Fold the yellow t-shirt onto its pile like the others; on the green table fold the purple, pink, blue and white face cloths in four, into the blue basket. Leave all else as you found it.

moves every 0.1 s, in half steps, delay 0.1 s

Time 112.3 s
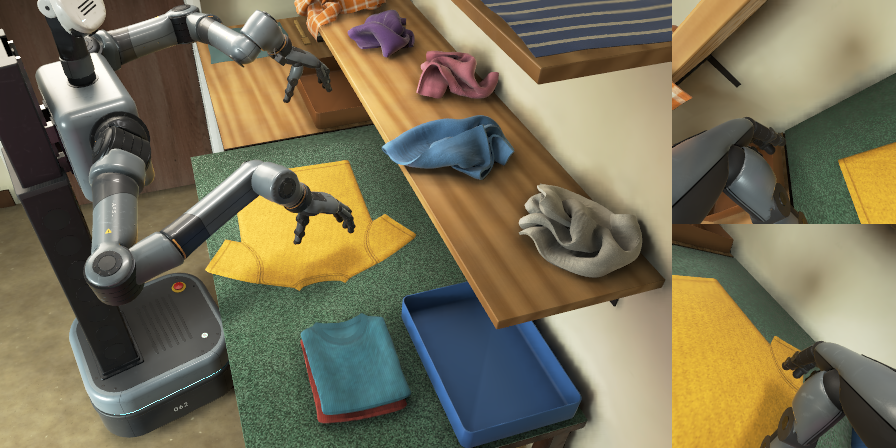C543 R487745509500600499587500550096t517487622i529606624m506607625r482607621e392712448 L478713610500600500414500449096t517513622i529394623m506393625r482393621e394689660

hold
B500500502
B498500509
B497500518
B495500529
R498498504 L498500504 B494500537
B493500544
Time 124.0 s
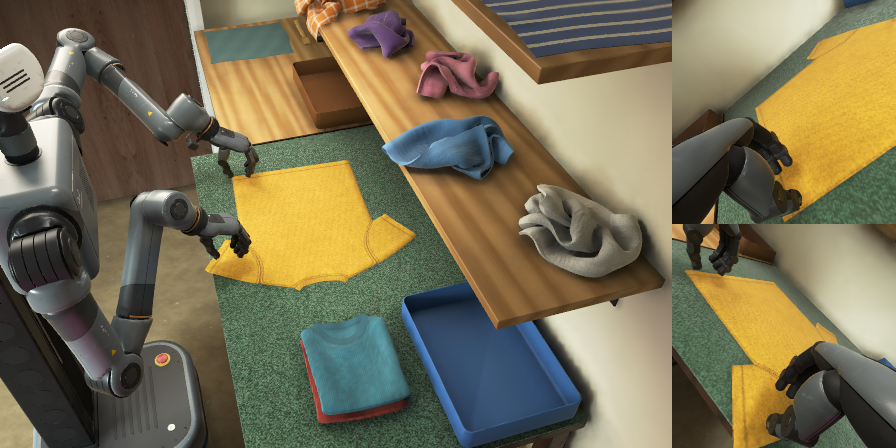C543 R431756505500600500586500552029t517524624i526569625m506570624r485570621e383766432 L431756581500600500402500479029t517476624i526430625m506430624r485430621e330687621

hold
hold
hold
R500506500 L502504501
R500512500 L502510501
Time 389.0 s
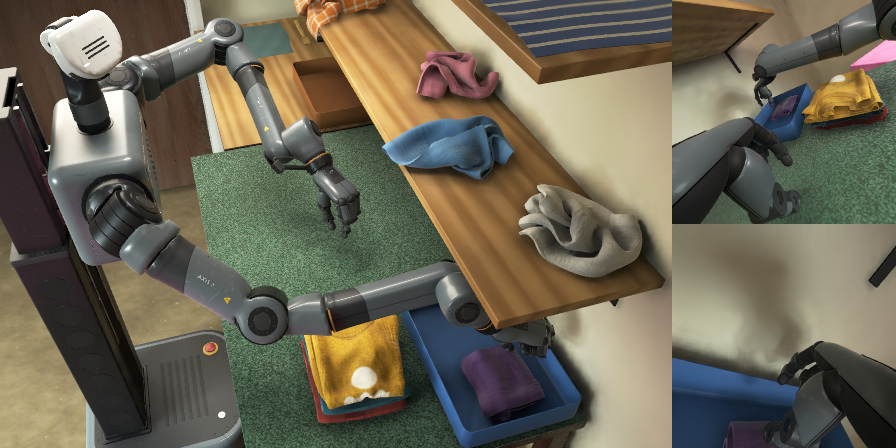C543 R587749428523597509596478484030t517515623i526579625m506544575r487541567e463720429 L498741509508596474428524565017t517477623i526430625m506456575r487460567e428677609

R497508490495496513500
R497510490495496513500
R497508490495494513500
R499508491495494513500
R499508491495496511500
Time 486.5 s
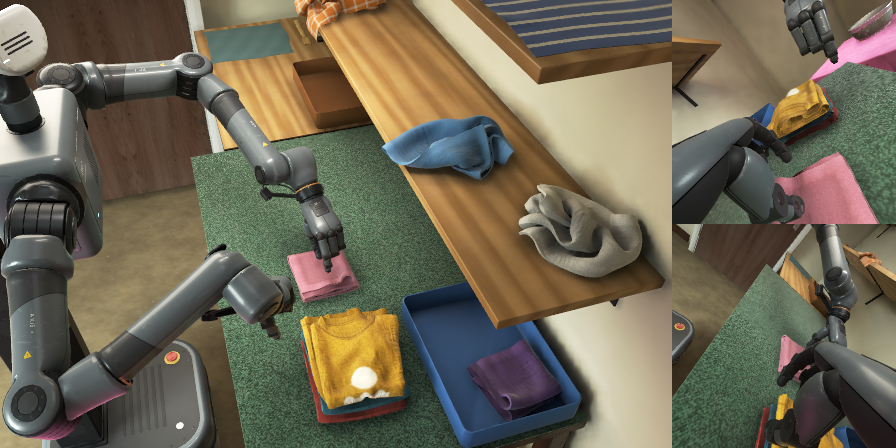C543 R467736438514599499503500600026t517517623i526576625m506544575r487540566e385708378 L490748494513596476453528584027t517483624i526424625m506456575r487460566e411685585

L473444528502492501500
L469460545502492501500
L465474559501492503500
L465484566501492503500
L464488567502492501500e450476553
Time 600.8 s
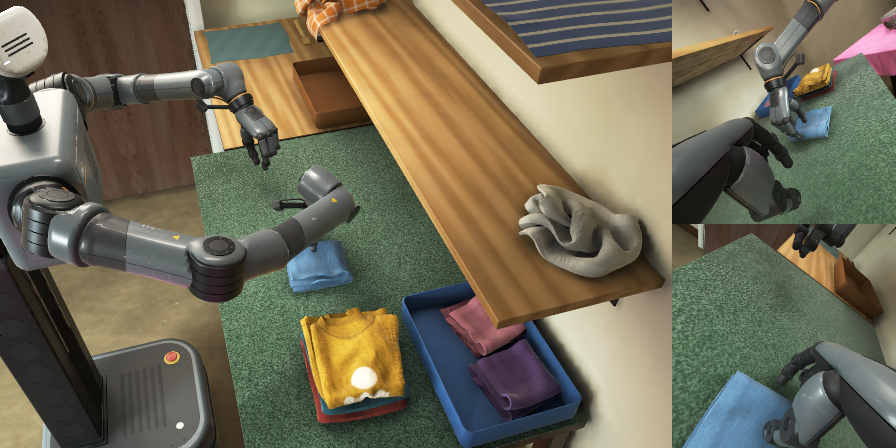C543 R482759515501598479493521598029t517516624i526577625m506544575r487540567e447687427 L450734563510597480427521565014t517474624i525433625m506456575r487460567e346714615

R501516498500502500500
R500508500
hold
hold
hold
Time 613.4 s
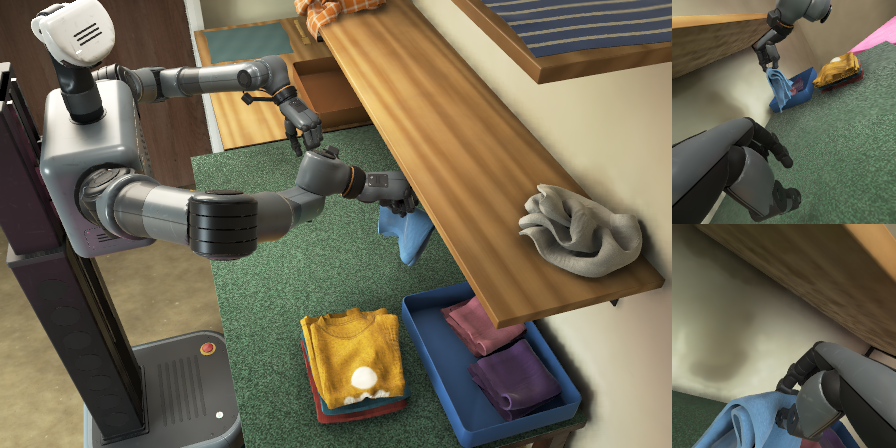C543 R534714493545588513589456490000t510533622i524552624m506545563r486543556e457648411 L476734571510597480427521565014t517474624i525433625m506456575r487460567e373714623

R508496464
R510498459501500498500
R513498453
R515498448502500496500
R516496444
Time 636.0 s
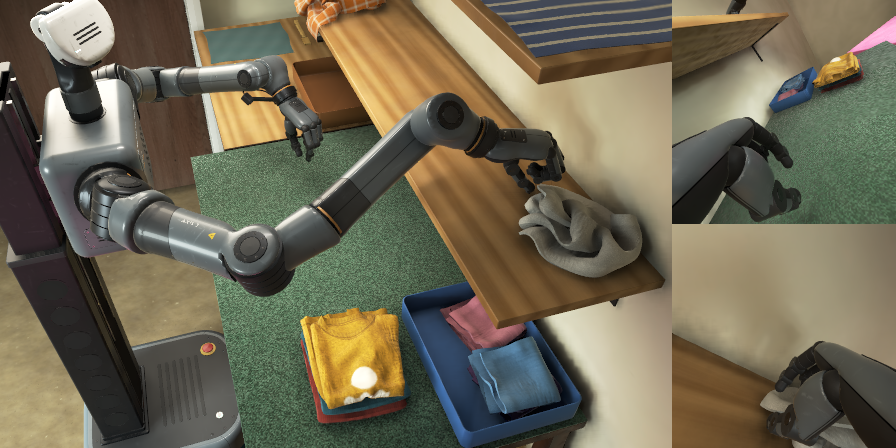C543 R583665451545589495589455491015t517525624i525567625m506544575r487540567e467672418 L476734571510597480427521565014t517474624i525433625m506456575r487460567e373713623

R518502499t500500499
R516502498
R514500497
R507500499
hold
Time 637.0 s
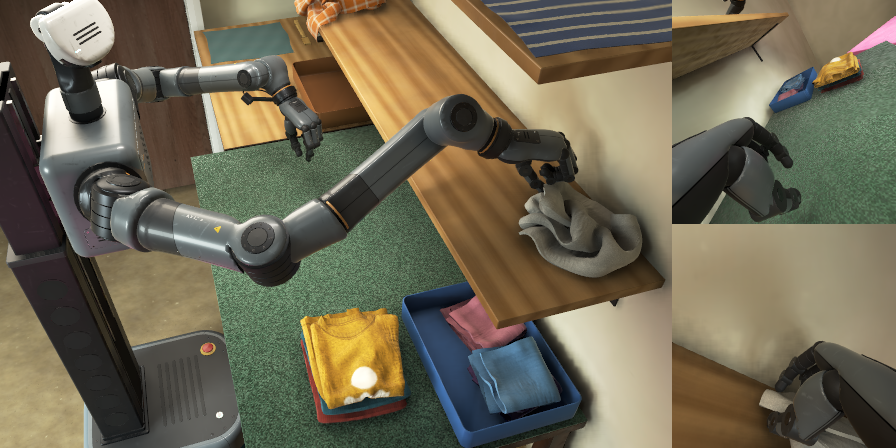C543 R588665451545589495589455491014t517526624i525567625m506544575r487540567e469672422 L476734571510597480427521565014t517474624i525433625m506456575r487460567e373713623

R504502502501500518500
R503502503501500518500
R504502502501500518500
R502500501502500516500
R500500500501500509500
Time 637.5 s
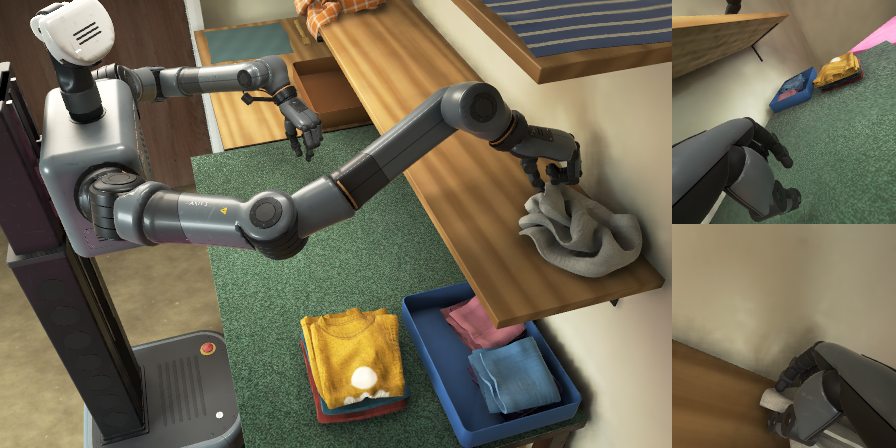C543 R588666451529596497595471491014t517526624i525567625m506544575r487540567e472667431 L476734571510597480427521565014t517474624i525433625m506456575r487460567e373713623

hold
hold
R501500498500500500500
hold
hold
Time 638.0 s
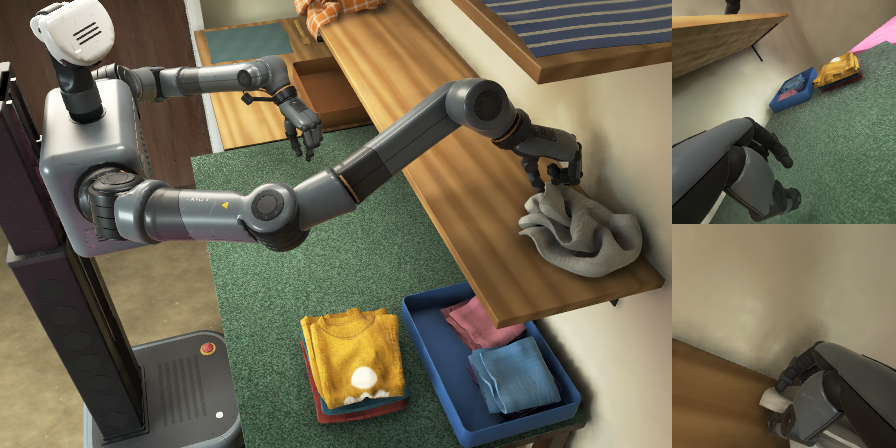C543 R588666451526597498596474491014t517525624i525567625m506544575r487540567e473665434 L476734571510597480427521565014t517474624i525433625m506456575r487460567e373713623

R497500501499500502500t500503500i500497500
R495502502t500505500i500495500
R493502501501500503500t500505500i500495500
R494502500t500505500i500494500
R494502500500500504500t500504500i500494500
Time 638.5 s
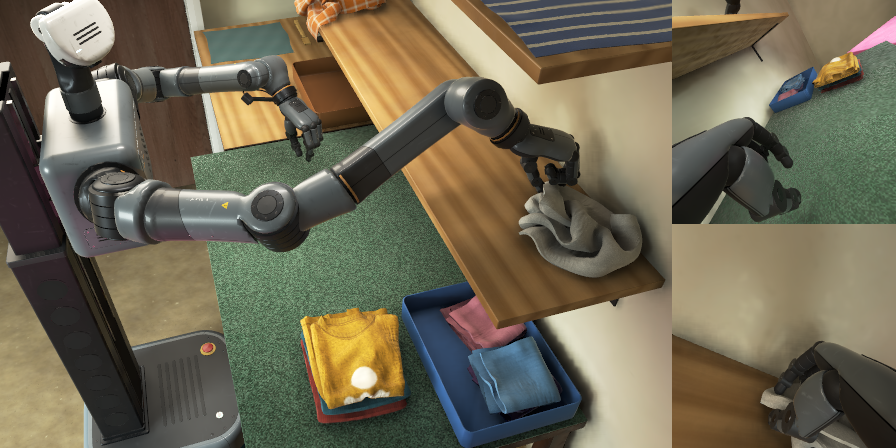C543 R587667451524597498596476491007t517530624i525563625m506544575r487540567e473665433 L476734571510597480427521565014t517474624i525433625m506456575r487460567e373713623

R494504500t500504500i500494500
Rt500504500i500494500
Rt500504500i499494500
Rt500504500i500493499
Rt500505500i500493499
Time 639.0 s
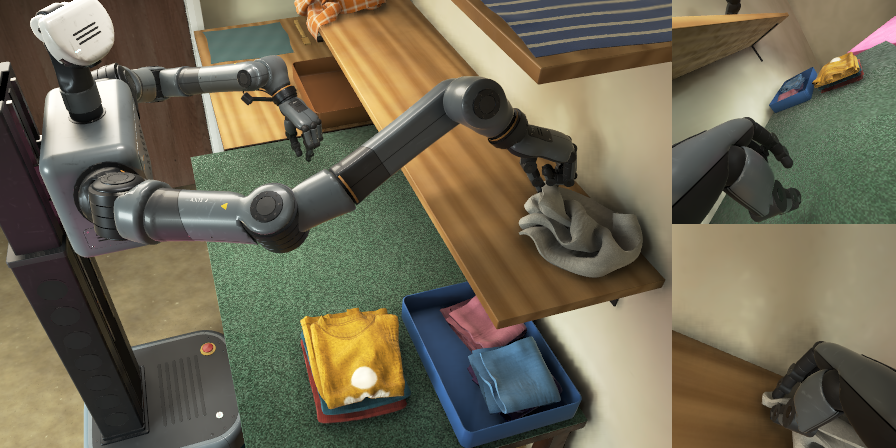C543 R586667451523597498597477491000t517535624i524555626m506544575r487540567e473665433 L476734571510597480427521565014t517474624i525433625m506456575r487460567e373713623

Rt500506500i500493498
Ri500497499
Rt500509497i499490497m500500499r500500499
Rt501515495i498484494m500500497r500500497
Rt502519493i498479491
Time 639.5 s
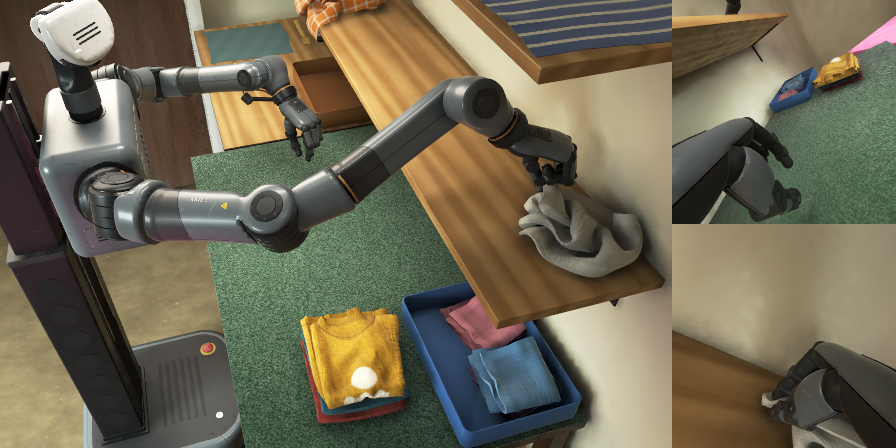C543 R586667451523597498597477491000t517537625i524554626m506544574r487541567e473665433 L476734571510597480427521565014t517474624i525433625m506456575r487460567e373713623

Rm500500497r500500497
Rm500500497r500500497
R500500500m500500497r500500497
R495496502m500500497r500500497
R490490504501498498500m500500497r500500497
R484484507500494496500m500500497
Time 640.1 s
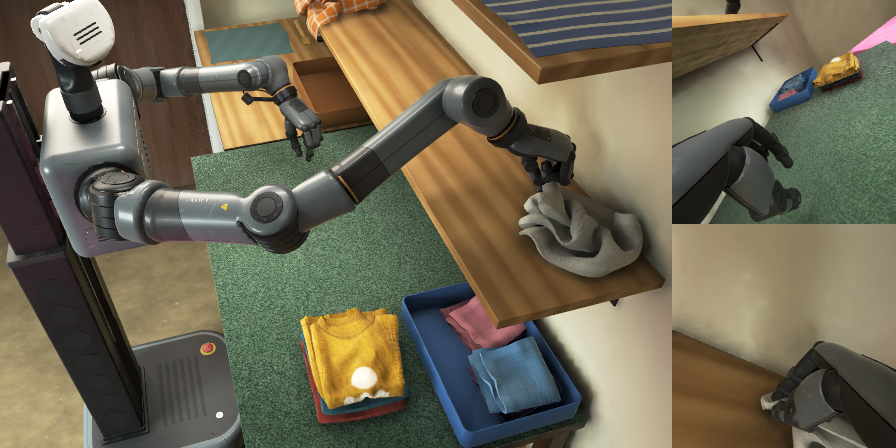C543 R585667452523597498597477491000t516537624i524552625m506544569r487541561e473665433 L476734571510597480427521565014t517474624i525433625m506456575r487460567e373713623

R482480508500494494500m500500497r500501497
R479478509500494494500m500500497e488498471
R479478509500494494500
R479478509500494494500m500501498r500501499
R478478511500492494500
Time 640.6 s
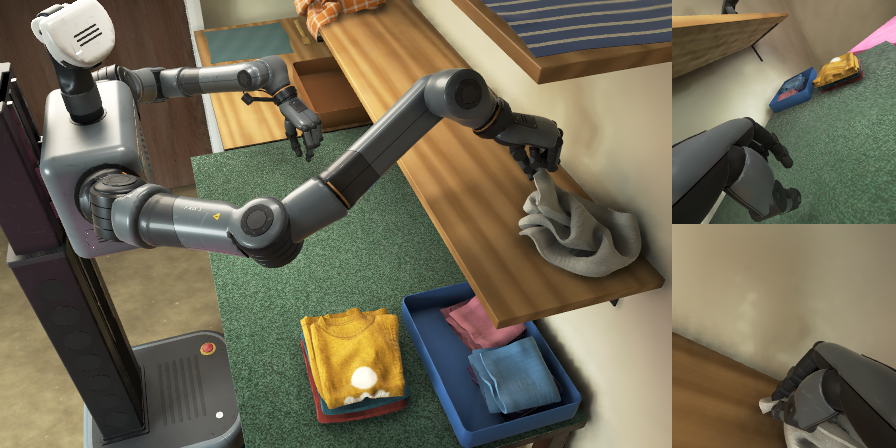C543 R580661454529596499596471496000t516537624i524552625m506544564r487542557e470665426 L476734571510597480427521565014t517474624i525433625m506456575r487460567e373714623

R479478509500492494500r500501499
R480478507500494494500
R484484507500496496500
R489488506499496497500
R494492504
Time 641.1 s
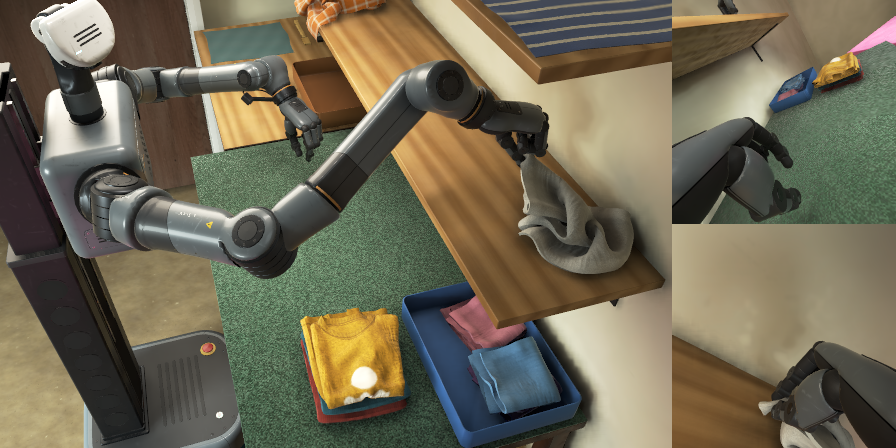C543 R576656456534594501594466502000t516537624i524552625m506545563r486543556e468666420 L476734571510597480427521565014t517474624i525433625m506456575r487460567e373714623

hold
hold
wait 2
R493496506500498500500
R483490515
R475484524501496498500
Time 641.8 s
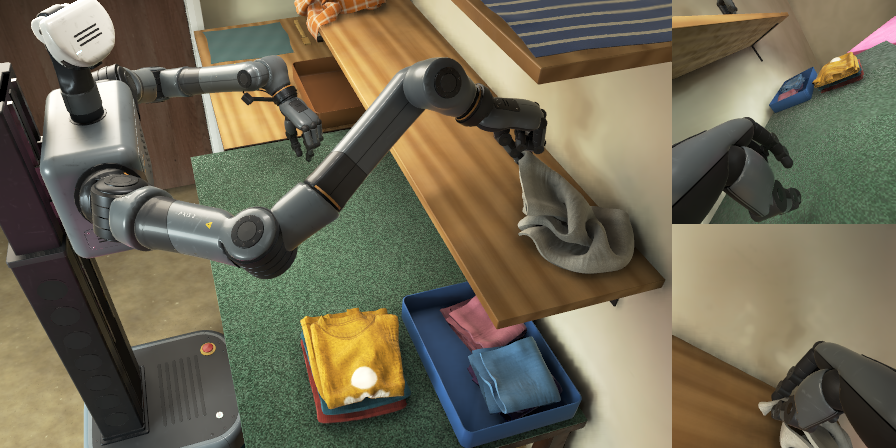C543 R575655457534594501594466503000t516537624i524552625m506545563r486543556e467666420 L476734571510597480427521565014t517474624i525433625m506456575r487460567e373714623

R467480532501492498500
R460480540499492497500
R458478545499492497500
R456480549501490498500
R455482551501490498500
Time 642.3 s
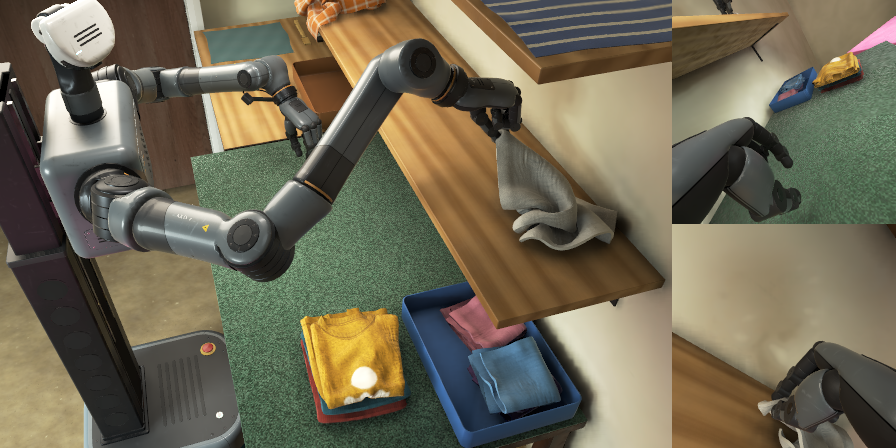C543 R566649467536593503593464508000t516537624i524552625m506545563r486543556e466665418 L476734571510597480427521565014t517474624i525433625m506456575r487460567e373714623

R456486549501490498500e497492497
R458486550500490500500
R457488552500492500500
R458490554500492500500
R459490552500492500500
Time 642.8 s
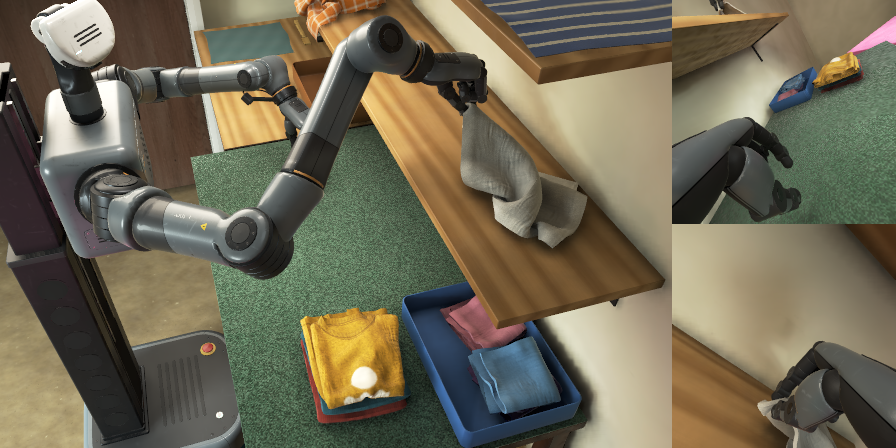C543 R554645481537593507591462517000t516537624i524552625m506545563r486543556e466664418 L476734571510597480427521565014t517474624i525433625m506456575r487460567e373714623

R458490554499492502500
R460490555501494503500
R460492555500494500500
R464496550500492500500
R469496544500492500500
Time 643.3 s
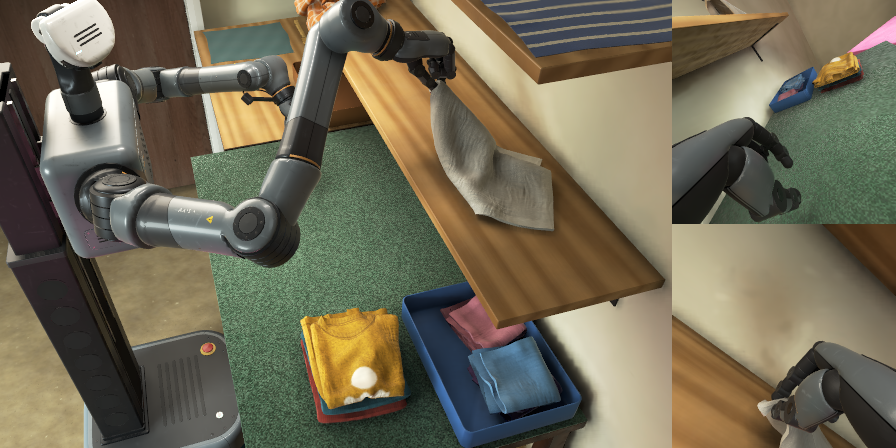C543 R543643497536593509590463522000t516537624i524552625m506545563r486543556e469663423 L476734571510597480427521565014t517474624i525433625m506456575r487460567e373714623

R476498531
R485500522500498500500e500492504
R493500512e499492502
hold
R500500500
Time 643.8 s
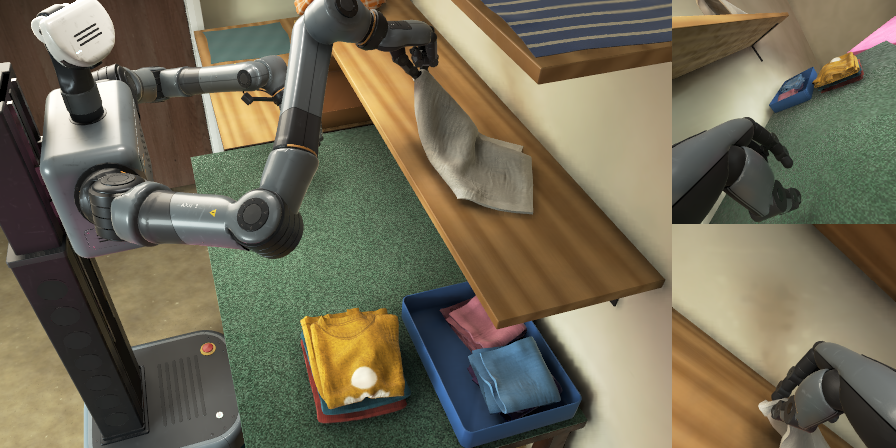C543 R537642505536593510589462526000t516537624i524552625m506545563r486543556e470662426 L476734571510597480427521565014t517474624i525433625m506456575r487460567e373714623

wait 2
B499500500
B491500500
B476500500
B461500500
B453500500
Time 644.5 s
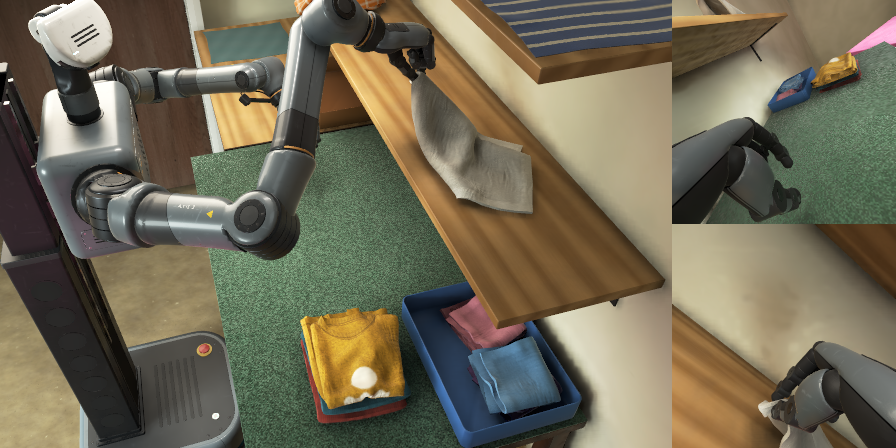C543 R535644504535593510589463526000t516537624i524552625m506545563r486543556e465662425 L473735570509597479427520565014t517474624i525433625m506456575r487460567e368714621

B452500501
B459500501
B472500500
B488500500
hold
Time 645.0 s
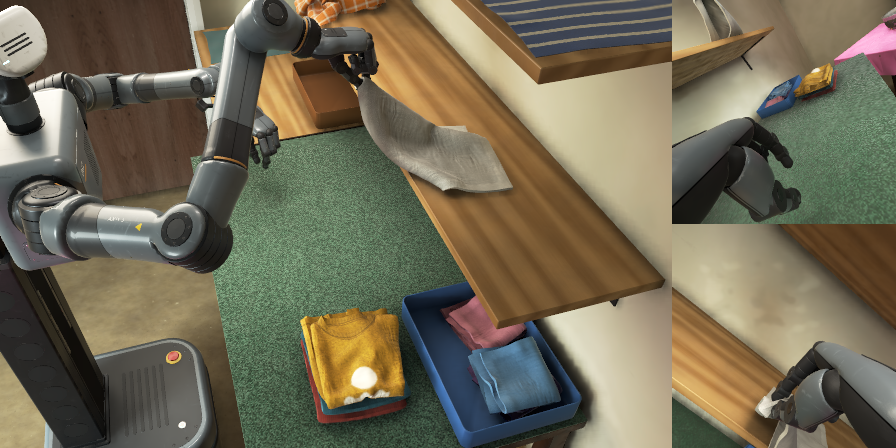C543 R509642497537592511589462526000t516537624i524552625m506545563r486543556e444662419 L449733563510597480427521565014t517474624i525433625m506456575r487460567e346714615

hold
hold
hold
hold
hold
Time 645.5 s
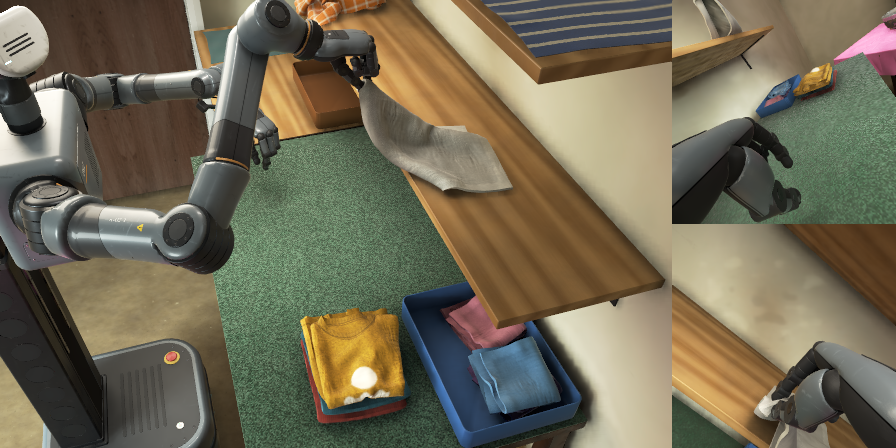C543 R511642497536593510589463526000t516537624i524552625m506545563r486543556e443662419 L450734563510597480427521565014t517474624i525433625m506456575r487460567e346714615

R502502501
hold
hold
hold
hold
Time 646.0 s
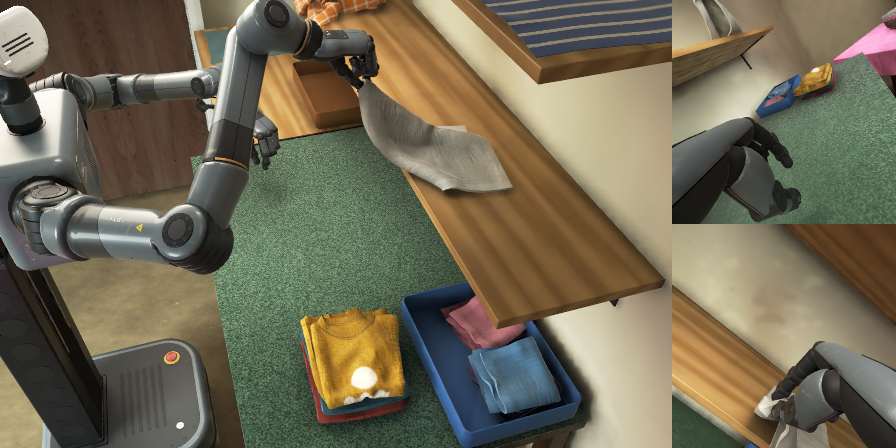C543 R510643497536593510589463526000t516537624i524552625m506545563r486543556e443662419 L450734563510597480427521565014t517474624i525433625m506456575r487460567e346714615

hold
R494494500
R485488500499500502500
R475482503498500504500
R467480502498500506500
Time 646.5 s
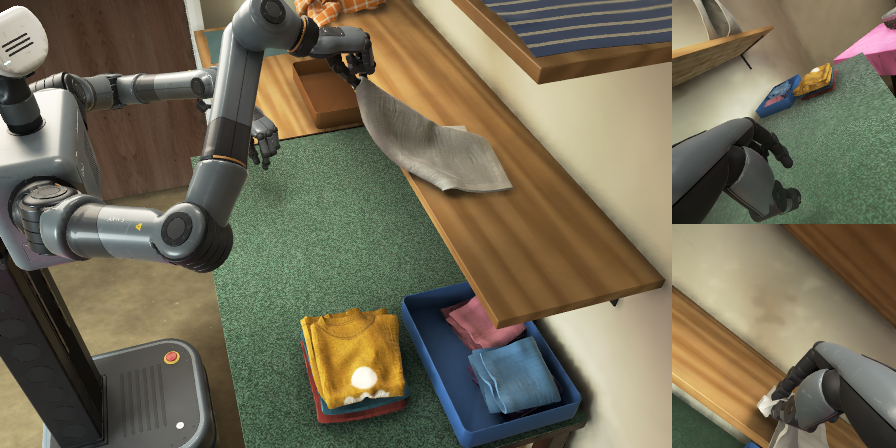C543 R508641497535593510589464526000t516537624i524552625m506545563r486543556e443661419 L450734563510597480427521565014t517474624i525433625m506456575r487460567e346714615

R458478502497500507500
R450478501496500509500
R444482501496500509500
R440488499497500512500
R441500496497500514500
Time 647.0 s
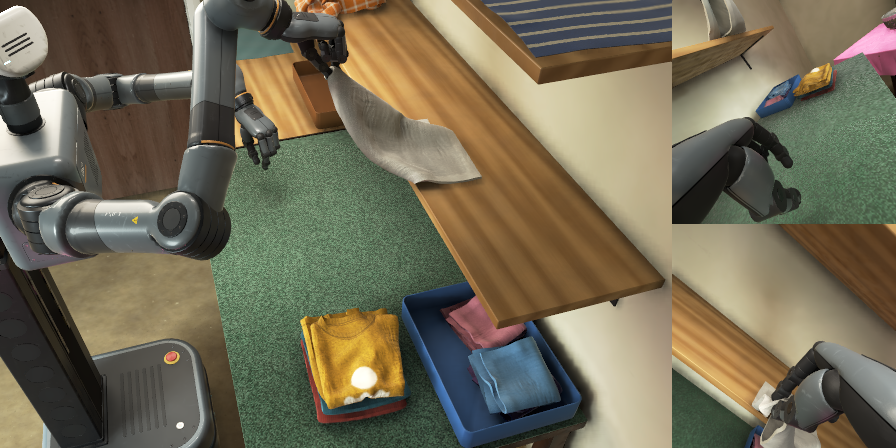C543 R495636498528596508592471527000t516537624i524552625m506545563r486543556e443657421 L450734563510597480427521565014t517474624i525433625m506456575r487460567e346714615

R445512493495500513500e487480484
R452530491495500513500e482482471
R460542492497500512500e486498471
R468550493497500512500e483500467
R476556495497500512500e482498469
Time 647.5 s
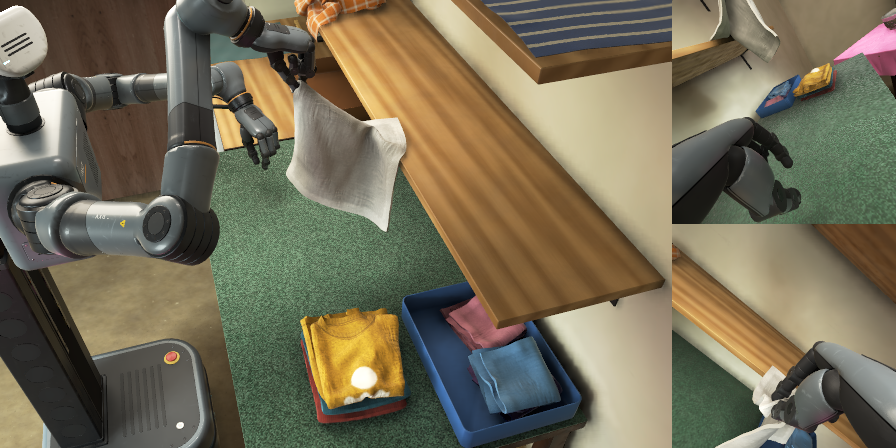C543 R481643496517598505595483528000t516537624i524552625m506545563r486543556e440654416 L450734563510597480427521565014t517474624i525433625m506456575r487460567e346714615

R486560497498500510500
R493560497496500509500
R496560498497500507500
R498562499499500508500
R498562499499500508500
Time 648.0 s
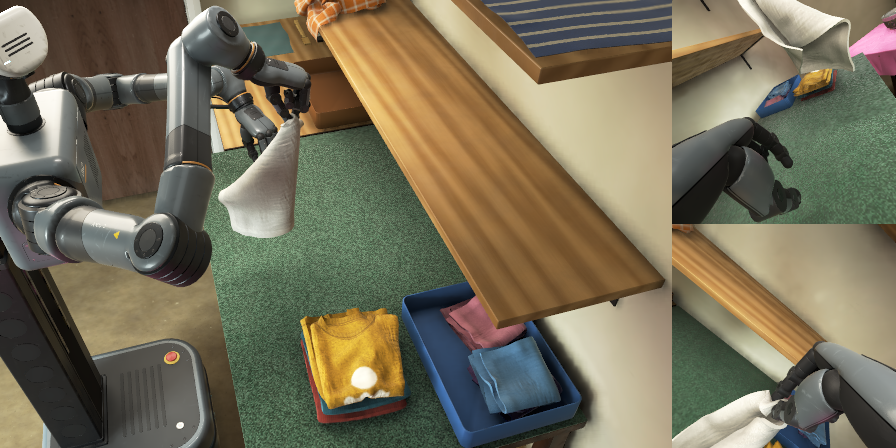C543 R478660496508600502596491528000t516537624i524552625m506545563r486543556e437657409 L450734563510597480427521565014t517474624i525433625m506456575r487460567e346714615

R498560499498500506500
R500560500498500506500
R500558500498500506500
R500550500498500506500
R500540500500500504500
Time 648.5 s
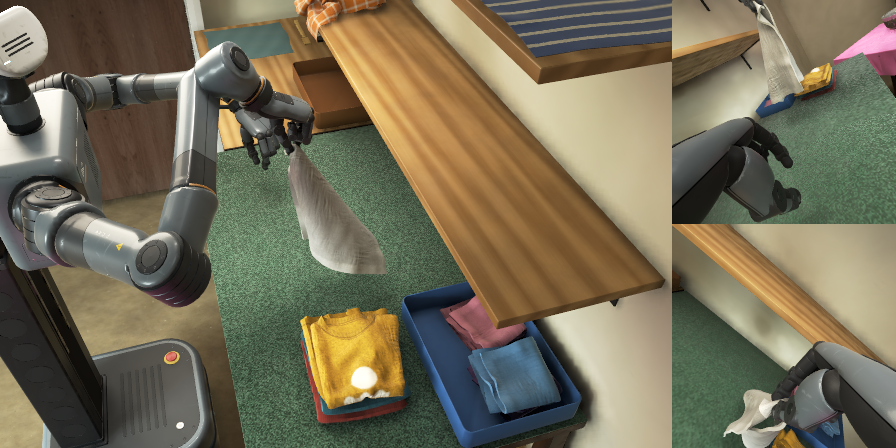C543 R477676495502600500596498528000t516537624i524552625m506545563r486543556e436664405 L450734563510597480427521565014t517474624i525433625m506456575r487460567e346714615

R500530500500500504500
R500522500
R500510500
hold
hold
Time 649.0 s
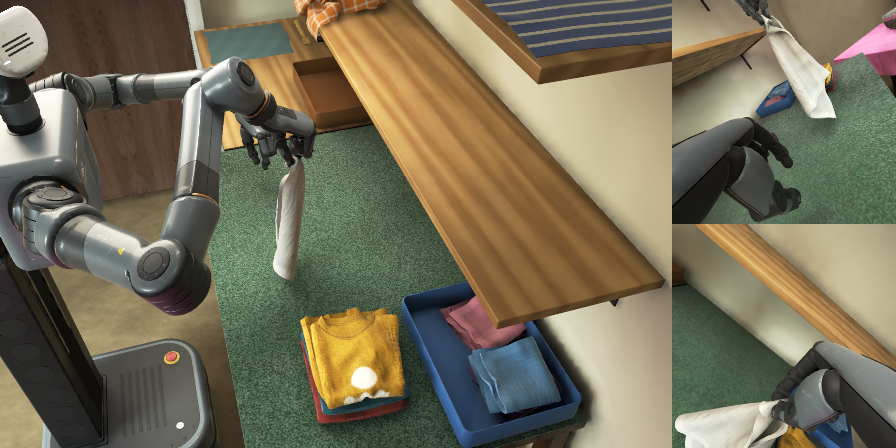C543 R477683495500600500596500528000t516537624i524552625m506545563r486543556e436667404 L450734563510597480427521565014t517474624i525433625m506456575r487460567e346714615

hold
hold
R500500500
hold
hold
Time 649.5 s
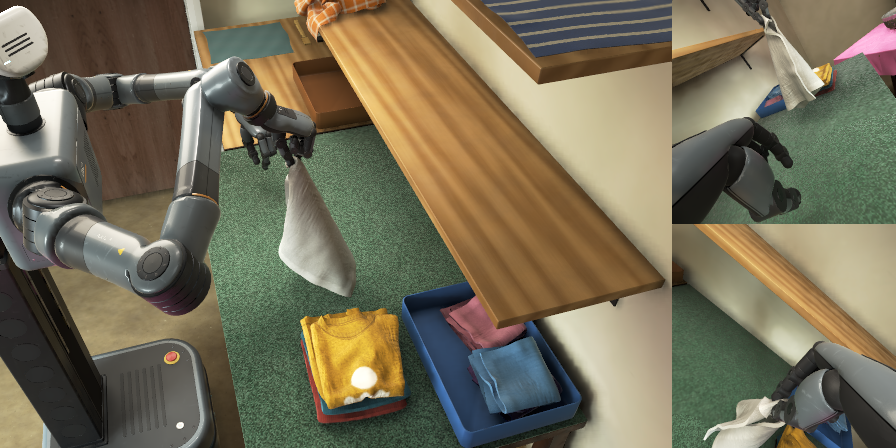C543 R477683495500600500596500528000t516537624i524552625m506545563r486543556e436667404 L450734563510597480427521565014t517474624i525433625m506456575r487460567e346714615

hold
hold
hold
hold
hold
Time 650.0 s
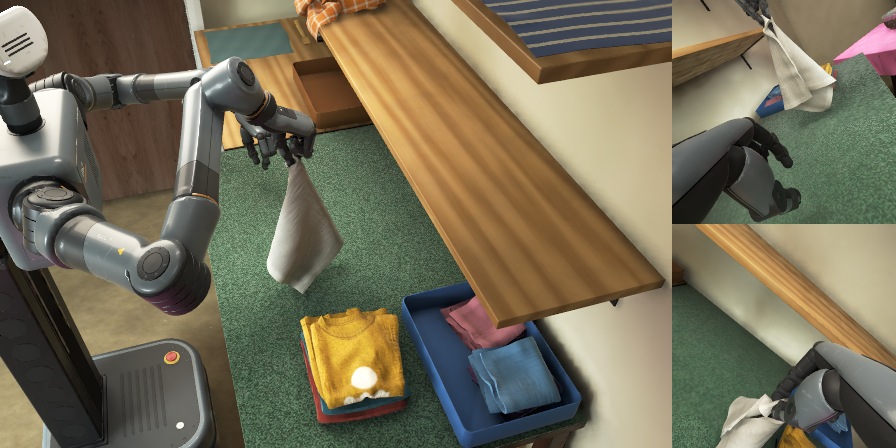C543 R477683495500600500596500528000t516537624i524552625m506545563r486543556e436667404 L450734563510597480427521565014t517474624i525433625m506456575r487460567e346714615

hold
hold
hold
hold
hold
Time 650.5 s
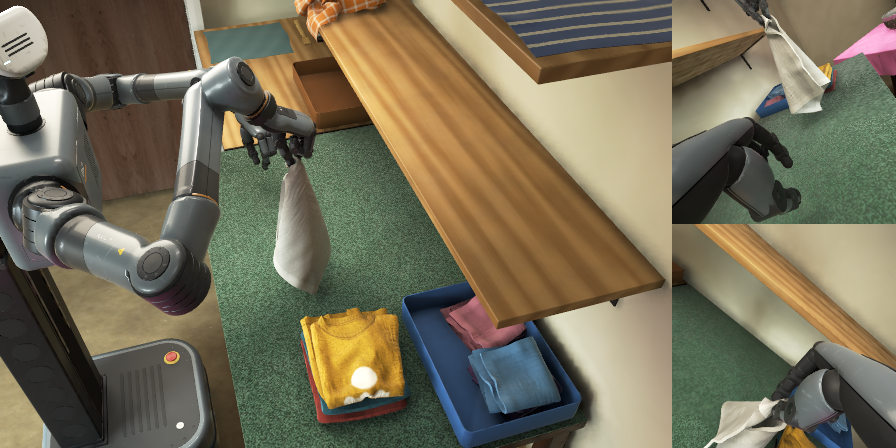C543 R477683495500600500596500528000t516537624i524552625m506545563r486543556e436667404 L450734563510597480427521565014t517474624i525433625m506456575r487460567e346714615

hold
hold
hold
hold
hold
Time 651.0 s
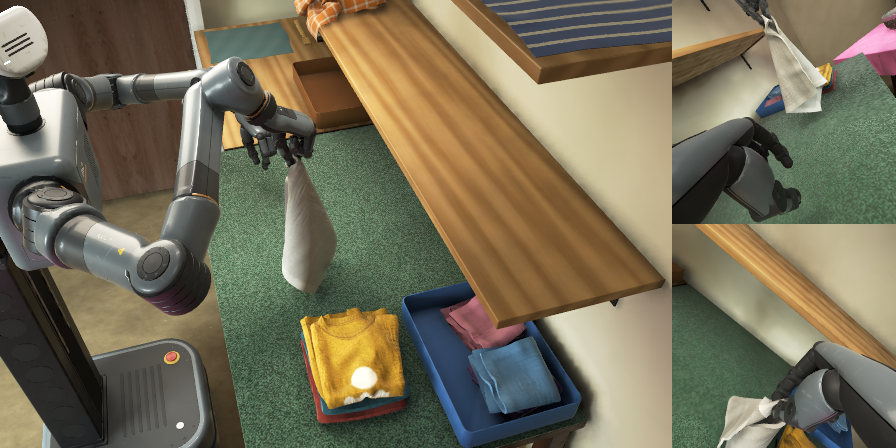C543 R477683495500600500596500528000t516537624i524552625m506545563r486543556e436667404 L450734563510597480427521565014t517474624i525433625m506456575r487460567e346714615

hold
hold
hold
hold
hold
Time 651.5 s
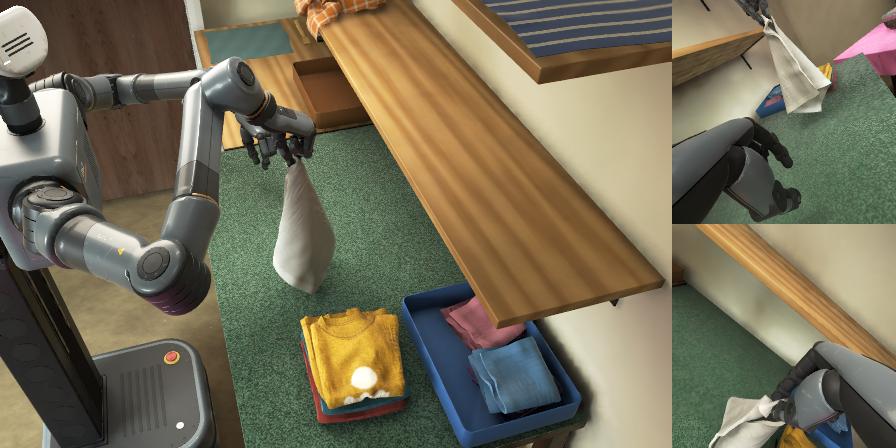C543 R477683495500600500596500528000t516537624i524552625m506545563r486543556e436667404 L450734563510597480427521565014t517474624i525433625m506456575r487460567e346714615

hold
hold
hold
hold
hold
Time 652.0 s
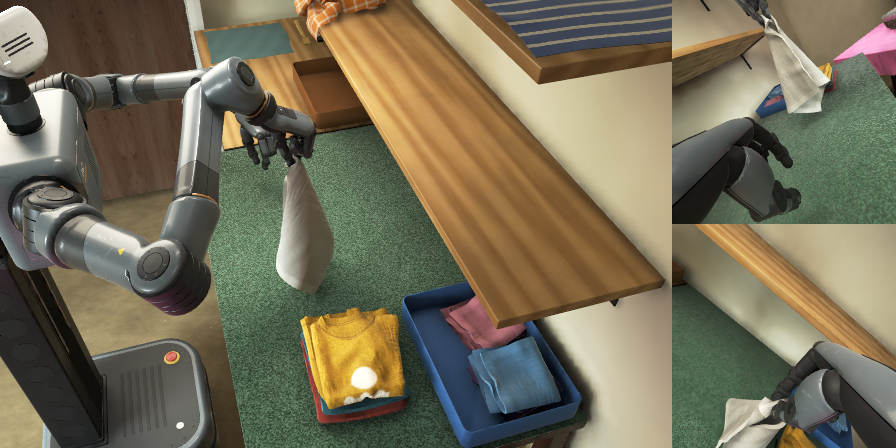C543 R477683495500600500596500528000t516537624i524552625m506545563r486543556e436667404 L450734563510597480427521565014t517474624i525433625m506456575r487460567e346714615

hold
hold
hold
hold
hold
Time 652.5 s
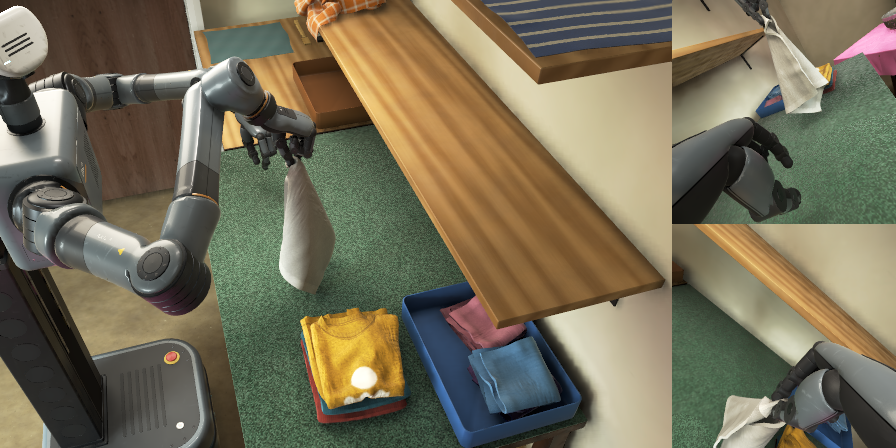C543 R477683495500600500596500528000t516537624i524552625m506545563r486543556e436667404 L450734563510597480427521565014t517474624i525433625m506456575r487460567e346714615

hold
hold
hold
hold
hold
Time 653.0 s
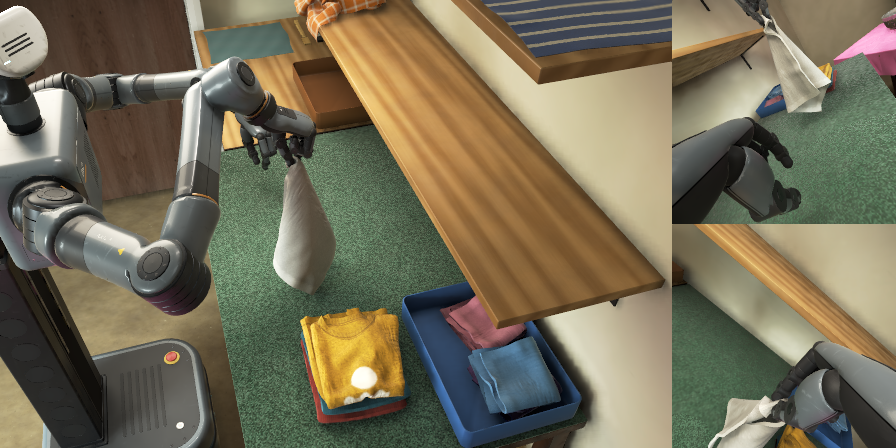C543 R477683495500600500596500528000t516537624i524552625m506545563r486543556e436667404 L450734563510597480427521565014t517474624i525433625m506456575r487460567e346714615

hold
hold
hold
hold
hold
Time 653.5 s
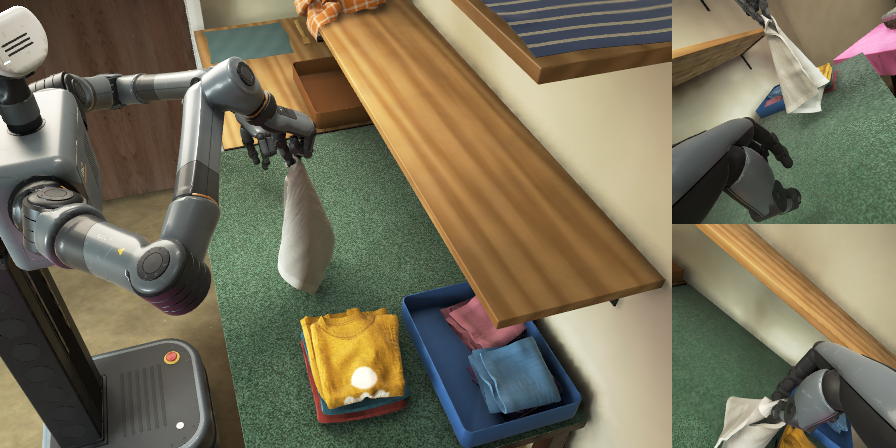C543 R477683495500600500596500528000t516537624i524552625m506545563r486543556e436667404 L450734563510597480427521565014t517474624i525433625m506456575r487460567e346714615

hold
hold
hold
hold
hold
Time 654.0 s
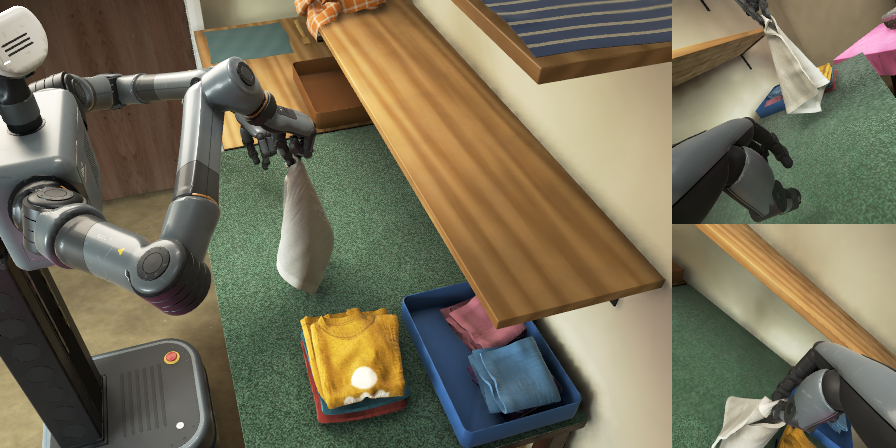C543 R477683495500600500596500528000t516537624i524552625m506545563r486543556e436667404 L450734563510597480427521565014t517474624i525433625m506456575r487460567e346714615

hold
hold
hold
hold
hold
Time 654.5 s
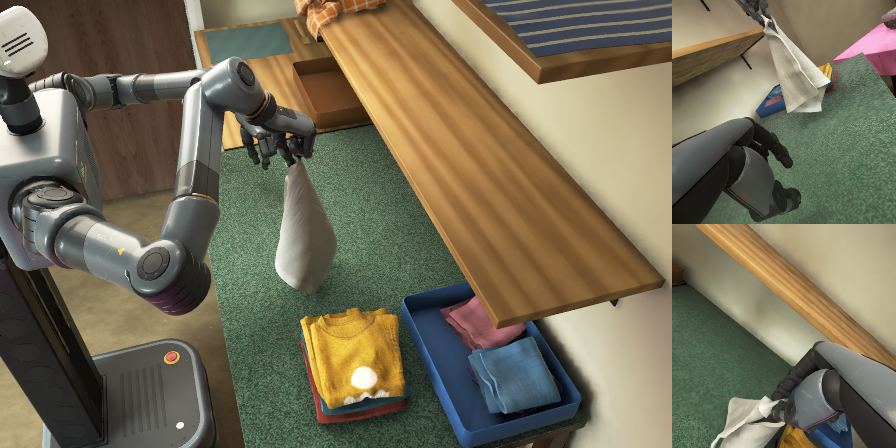C543 R477683495500600500596500528000t516537624i524552625m506545563r486543556e436667404 L450734563510597480427521565014t517474624i525433625m506456575r487460567e346714615

hold
hold
hold
hold
hold
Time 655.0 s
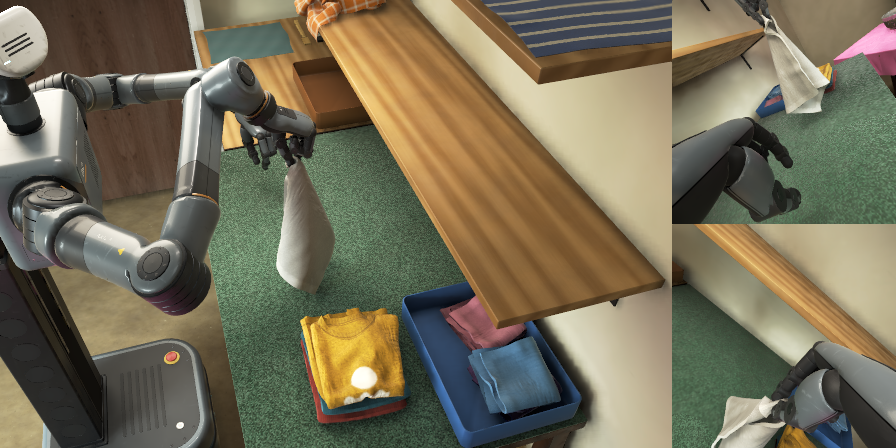C543 R477683495500600500596500528000t516537624i524552625m506545563r486543556e436667404 L450734563510597480427521565014t517474624i525433625m506456575r487460567e346714615

hold
hold
hold
hold
hold
hold
